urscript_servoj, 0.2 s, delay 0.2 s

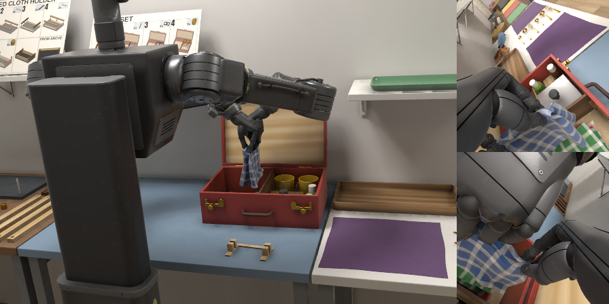R joints 61 49 -66 88 104 -71 -63, 513 -191 1017, 0 0 -100, -3 100 0, 0, tips 13 32 104, 22 40 105, 3 37 103, -9 36 47, -18 35 43. L joints 65 -1 -79 81 70 -61 -11, 426 -204 1019, 0 1 -100, -3 100 1, 0, tips 13 -28 106, 18 -40 105, 6 -39 106, -8 -36 47, -18 -35 43. Torso joints 840. Base. Camera -984 -631 1468, 90 32 -29, 31 -95 -8
servoj([1.0666, 0.8631, -1.1559, 1.5273, 1.8174, -1.2433, -1.1051]) # right
rq_move(255) # right
set_thumb([0.013, 0.032, 0.104]) # right
set_index([0.022, 0.040, 0.105]) # right
set_middle([0.003, 0.037, 0.103]) # right
set_ring([-0.009, 0.036, 0.047]) # right
set_little([-0.018, 0.035, 0.043]) # right
servoj([1.1360, -0.0235, -1.3777, 1.4208, 1.2224, -1.0593, -0.1905]) # left
rq_move(255) # left
set_thumb([0.013, -0.028, 0.106]) # left
set_index([0.018, -0.040, 0.105]) # left
set_middle([0.006, -0.039, 0.106]) # left
set_ring([-0.008, -0.036, 0.047]) # left
set_little([-0.018, -0.035, 0.043]) # left
set_torso([0.840])
set_base([0.000, 0.000, 0.0000])

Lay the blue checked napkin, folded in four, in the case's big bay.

servoj([0.9786, 0.8595, -1.1700, 1.4043, 1.8259, -1.1952, -1.2743]) # right
set_thumb([0.015, 0.053, 0.095]) # right
set_index([0.017, 0.031, 0.101]) # right
set_middle([0.004, 0.032, 0.100]) # right
servoj([1.1105, -0.1243, -1.5057, 1.2111, 1.2549, -0.8915, -0.2646]) # left
set_thumb([0.016, -0.056, 0.095]) # left
set_index([0.016, -0.029, 0.100]) # left
set_middle([0.003, -0.028, 0.099]) # left
set_little([-0.018, -0.034, 0.044]) # left
set_base([0.000, 0.000, -0.0002])
